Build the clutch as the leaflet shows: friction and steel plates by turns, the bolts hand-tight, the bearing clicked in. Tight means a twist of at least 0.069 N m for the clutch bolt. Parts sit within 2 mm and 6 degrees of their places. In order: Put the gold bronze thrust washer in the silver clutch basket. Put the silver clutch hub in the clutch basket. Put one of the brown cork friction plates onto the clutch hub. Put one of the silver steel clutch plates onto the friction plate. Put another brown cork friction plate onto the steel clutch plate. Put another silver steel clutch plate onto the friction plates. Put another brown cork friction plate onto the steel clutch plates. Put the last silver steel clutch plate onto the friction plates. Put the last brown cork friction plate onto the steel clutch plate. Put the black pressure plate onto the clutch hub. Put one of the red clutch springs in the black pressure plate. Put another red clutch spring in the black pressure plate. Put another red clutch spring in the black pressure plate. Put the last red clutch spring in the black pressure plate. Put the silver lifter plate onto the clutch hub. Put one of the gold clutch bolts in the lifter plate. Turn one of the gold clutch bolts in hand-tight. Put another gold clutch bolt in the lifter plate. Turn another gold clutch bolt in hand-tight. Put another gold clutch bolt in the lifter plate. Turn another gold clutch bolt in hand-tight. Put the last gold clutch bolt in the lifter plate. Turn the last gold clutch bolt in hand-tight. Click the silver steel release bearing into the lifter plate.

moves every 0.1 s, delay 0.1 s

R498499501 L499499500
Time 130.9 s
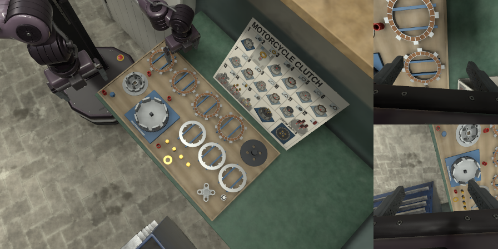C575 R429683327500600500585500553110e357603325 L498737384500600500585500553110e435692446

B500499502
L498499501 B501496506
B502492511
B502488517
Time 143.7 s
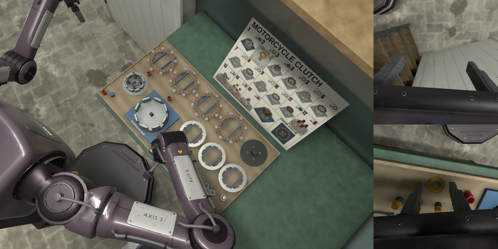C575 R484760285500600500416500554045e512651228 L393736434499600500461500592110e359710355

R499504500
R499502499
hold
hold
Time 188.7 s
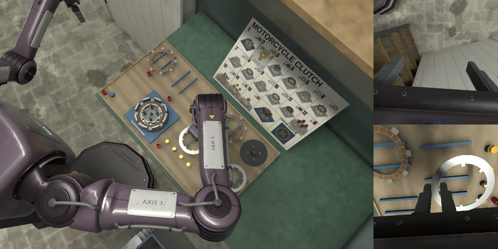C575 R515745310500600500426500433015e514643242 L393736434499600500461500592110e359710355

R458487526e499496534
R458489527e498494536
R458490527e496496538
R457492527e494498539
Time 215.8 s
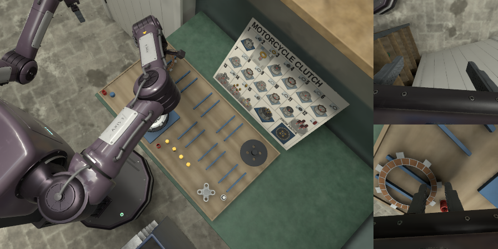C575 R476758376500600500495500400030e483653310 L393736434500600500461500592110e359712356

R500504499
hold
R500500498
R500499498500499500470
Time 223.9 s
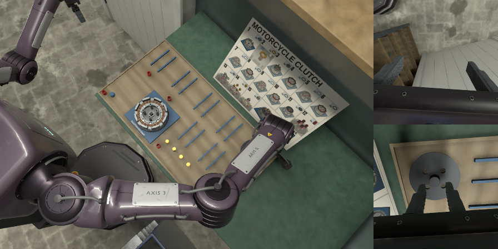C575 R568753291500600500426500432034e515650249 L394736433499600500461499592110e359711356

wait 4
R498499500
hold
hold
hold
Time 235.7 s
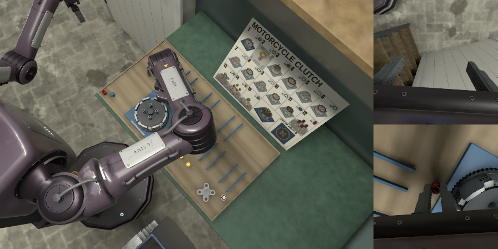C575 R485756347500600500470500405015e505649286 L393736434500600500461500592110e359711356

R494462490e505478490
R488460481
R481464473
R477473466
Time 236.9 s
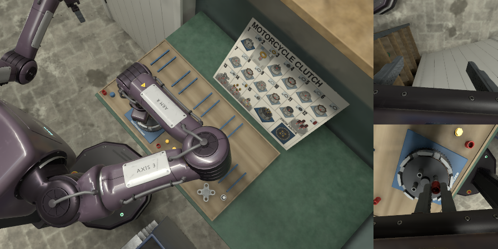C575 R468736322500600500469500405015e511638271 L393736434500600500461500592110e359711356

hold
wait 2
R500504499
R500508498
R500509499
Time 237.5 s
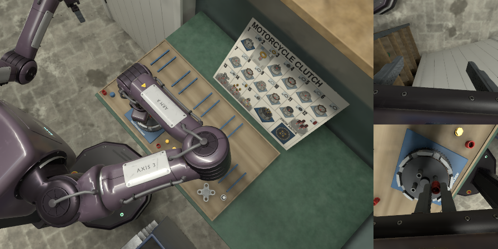C575 R468738322500600500470500405015e511639271 L393736434500600500461500592110e359711356

R500509499
R499512498
R499514499
R500512499
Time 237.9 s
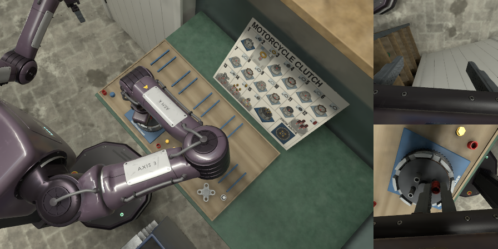C575 R468742322500600500470500405015e511641272 L393736434500600500461500592110e359711356

R500508499
hold
hold
hold
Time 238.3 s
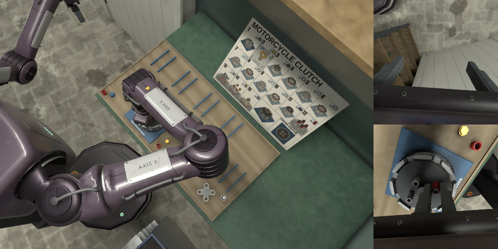C575 R468746322500600500470500405015e511643273 L393736434500600500461500592110e359711356

R499500499500500500515
R499500499500500500506
hold
hold
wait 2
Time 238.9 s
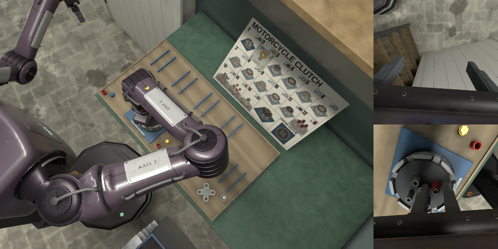C575 R468746322500600500470500405029e511643273 L393736434500600500461500592110e359711356

R500499499
hold
R500498499
R500490499
R500482496500499500500
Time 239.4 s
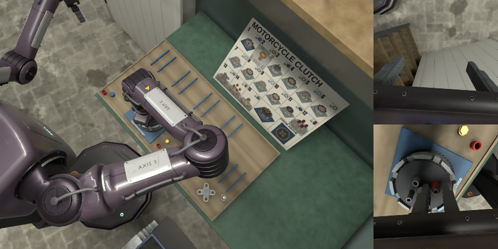C575 R468745322500600500470500405021e511643273 L393736434500600500461500592110e359711356

R504482486501496500500e503487485
R508488473500492500506e506489474
R511503463500489500500
R513518457500487500500
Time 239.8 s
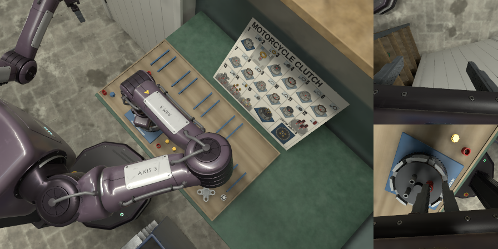C575 R470739314500600500478500402021e513639261 L393736434500600500461500592110e359711356

R512523461500488500500
R510522470500491500500
R505517481500494500500e502516480
R502512490e501513489
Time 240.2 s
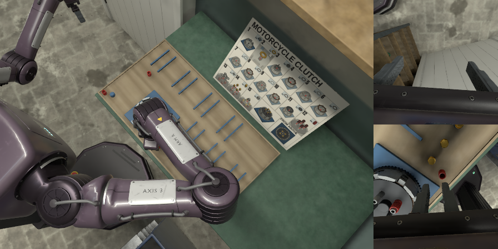C575 R474748300500600500493500400026e515643249 L393736433500600500461500592110e359711356

R501506496e500505497
R500501499e501502500
hold
hold
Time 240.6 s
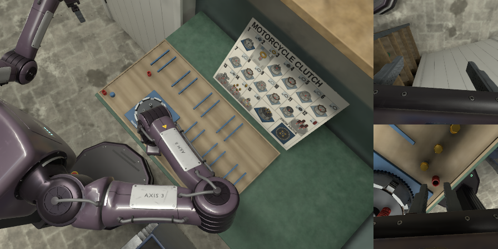C575 R475751298500600500495500400027e515647246 L393736434500600500461500592110e359711356

hold
R499499499500499500500
hold
hold
hold
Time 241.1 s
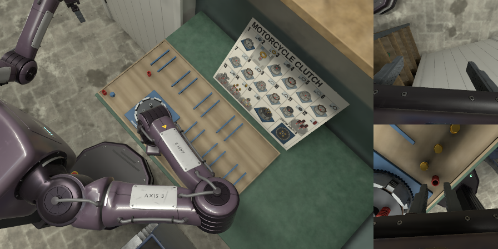C575 R475751298500600500496500400027e515647246 L393736434500600500461500592110e359711356

hold
R499500500
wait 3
R499506499
R499513499
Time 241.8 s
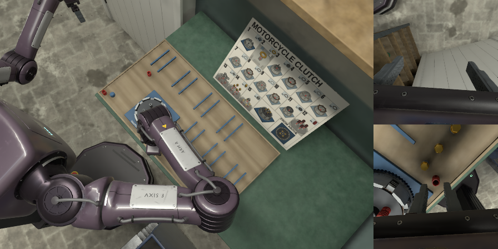C575 R475751298500600500496500400027e515647246 L393736434500600500461500592110e359711356

R499515499
R499513500
R500509500
R499506499500501500500
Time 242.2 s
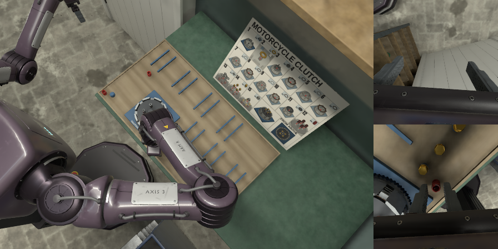C575 R475758298500600500496500400027e515650248 L393736434500600500461500592110e359711356

hold
hold
R500499499500500500473
hold
hold
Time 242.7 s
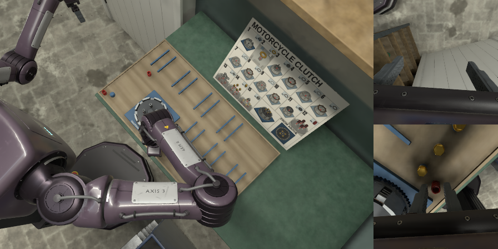C575 R475759298500600500495500400027e515651248 L393736434500600500461500592110e359711356

hold
hold
hold
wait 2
R499493500
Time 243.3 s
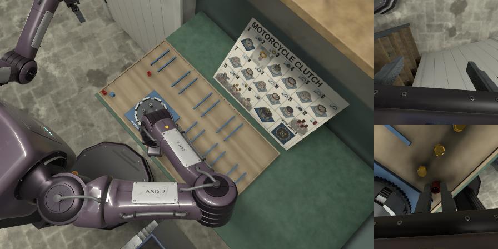C575 R475759298500600500495500400015e515651248 L393736434500600500461500592110e359711356

R499485501
R498475505
R496468512
R494466522e499481521
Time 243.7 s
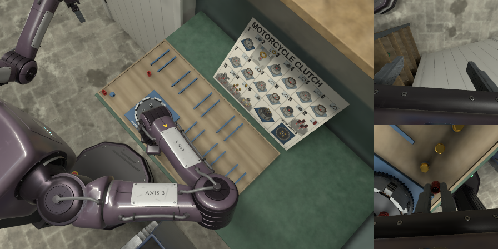C575 R475751300500600500495500400015e515647248 L393736434500600500461500592110e359711356

R493468531
R492472537
R491477540
R491482541
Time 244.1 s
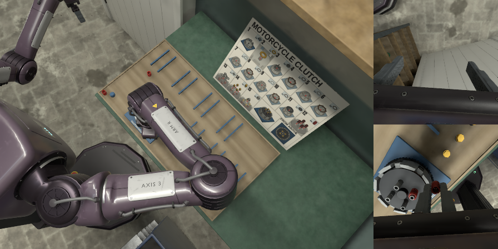C575 R472739312500600500495500400015e514641259 L393736434499600500461500592110e359711356

R491488540e489488537
R492495535e486487536
R494501528e489492527
R496505516
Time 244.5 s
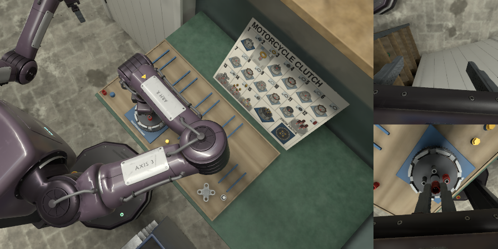C575 R469734330500600499495499400015e509636275 L393736434499600500461500592110e359711356

R499507506
R500505501
R500501499501500500500
hold
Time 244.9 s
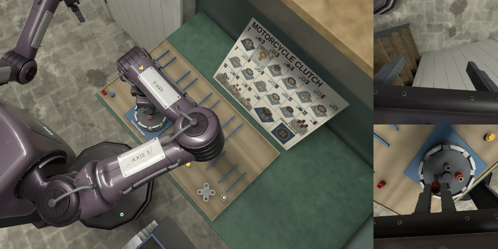C575 R468736335500600500495500400015e507636280 L393736434500600500461500592110e359711356

hold
R500504499
R500508499
R500509498
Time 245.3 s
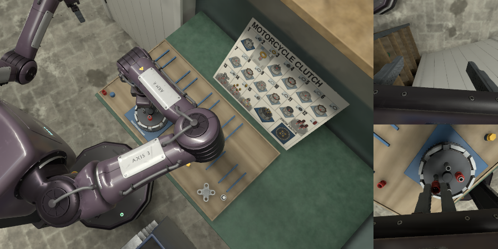C575 R468737335500600500495500400015e507638280 L393736434500600500461500592110e359711356

R500509498
R500513499
R499515499
R499512499
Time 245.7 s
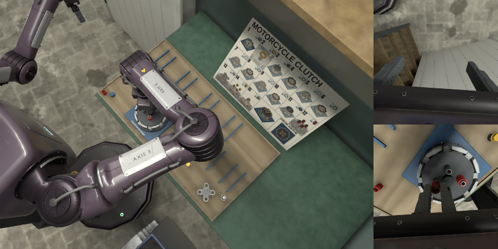C575 R468742335500600500495500400015e507640281 L393736434500600500461500592110e359711356

R500507499
R500503499
hold
hold
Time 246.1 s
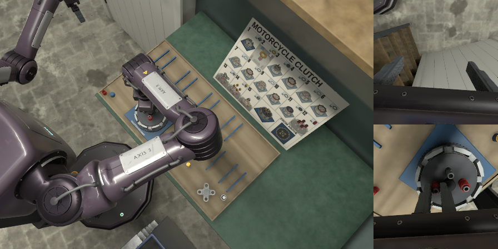C575 R468746335500600500495500400015e507642282 L393736434500600500461500592110e359711356

R500500499500500500515
R500500499500500500506
hold
hold
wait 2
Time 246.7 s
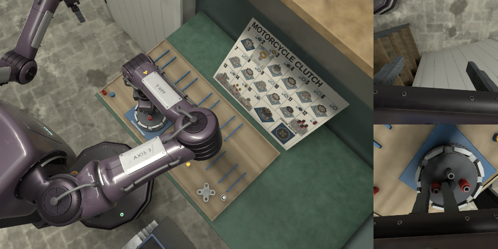C575 R468746335500600500495500400021e507642282 L393736434500600500461500592110e359711356

R499494498
R499485499
R499481507
R496485521
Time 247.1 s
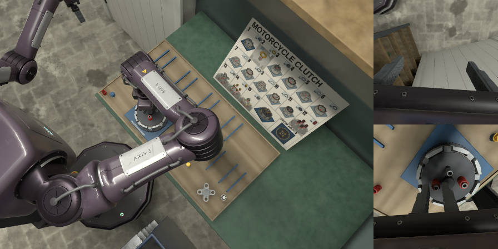C575 R468742335500600500495500400021e507641281 L393736434500600500461500592110e359711356

R495494535500500500506e483497529
R494505545e476502537
R493514549
R493518548
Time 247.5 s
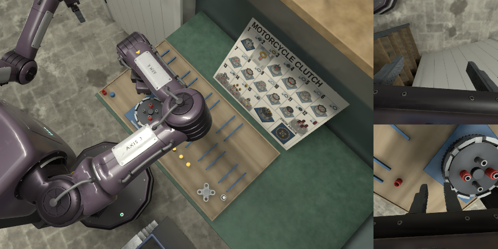C575 R466742355500600500495500400027e498641296 L393736434500600500461500592110e359712356

R494518543
R495517536
R496513526
R498508516
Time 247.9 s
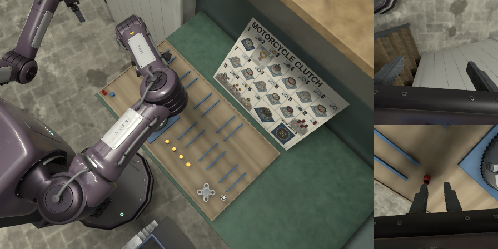C575 R464749371500600499495499400027e488646307 L393736434500600500461500592110e359712356

R499504508
R500502502
hold
hold
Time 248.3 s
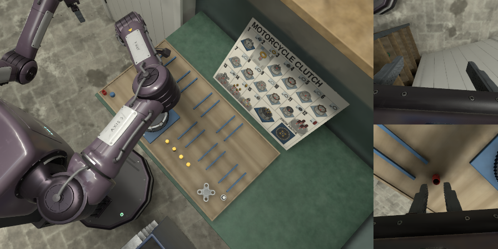C575 R463751374500600500495500400027e483649310 L393736434500600500461500592110e359712356

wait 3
R501499498
R501499497
hold
hold
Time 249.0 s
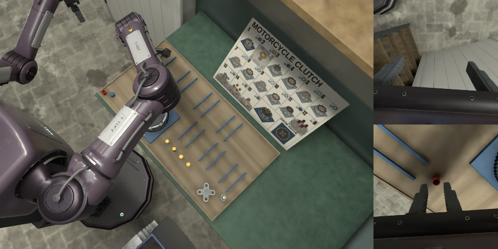C575 R463751374500600500495500400027e484648310 L393736434500600500461500592110e359712356

hold
R500506498
R501513498
R501515498
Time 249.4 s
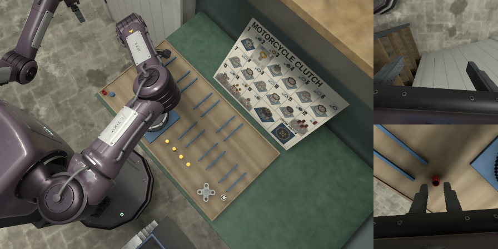C575 R464753374500600500495500400027e484649310 L393736434500600500461500592110e359712356

R500513498
R500509499
R500506498
hold
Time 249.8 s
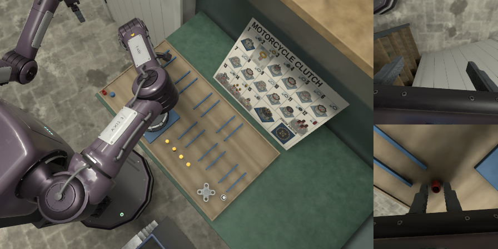C575 R464758374500600500495500400027e482653311 L393736434500600500461500592110e359712356

hold
R500499499500500500473
hold
hold
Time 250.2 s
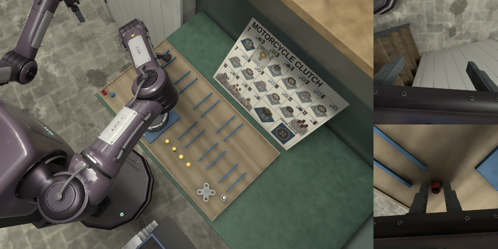C575 R464759374500600500495500400027e482653311 L393736434500600500461500592110e359712356

hold
hold
hold
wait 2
R501492497
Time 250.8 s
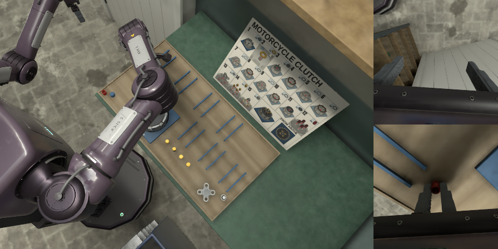C575 R464759374500600500495500400015e482653311 L393736434500600500461500592110e359712356

R501484494
R504477483
R507474470e525479481
R509473461
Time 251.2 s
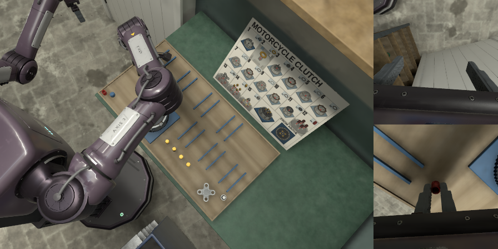C575 R465752369500600500495500400015e490646305 L393736434500600500461500592110e359711356

R510474457
R510476454
R510478454
R510481454
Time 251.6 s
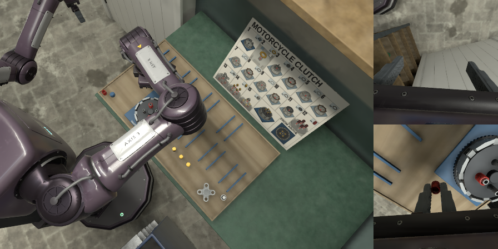C575 R468742353500600501495501400015e500640293 L393736434500600500461500592110e359711356

R511484454
R509489459e515491466
R508495467
R505502479
